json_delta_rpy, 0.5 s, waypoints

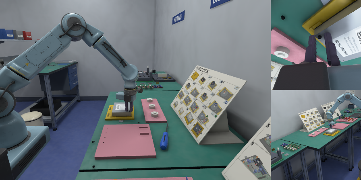R 288 -495 873, 0 0 -100, 43 90 0, 16. Base. Camera -508 -496 1219, 96 -3 -29, -3 -100 0

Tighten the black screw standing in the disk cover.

{"arm": {"position": {"x": 7.9, "y": 0.3, "z": 0.8}, "rotation": {"roll": -0.1, "pitch": 0.0, "yaw": 65.9}}, "base": {"forward": -0.6, "left": 0.0, "turn_left": 0.0}}
